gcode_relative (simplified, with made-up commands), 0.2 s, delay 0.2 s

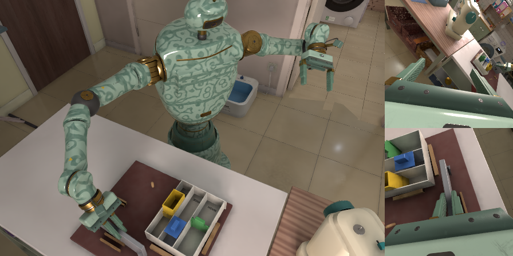R 626 -532 79, 48 30 -82, 54 -84 0, 14. L 483 289 263, 73 -44 -53, -29 -89 35, 110. Base. Camera 1062 -475 921, -63 28 -72, 42 91 -2

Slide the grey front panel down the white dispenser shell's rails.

T1 G91 G1 X-0.1 Y2.6 Z25.8 A0.0 B0.0 C0.0 S0.0
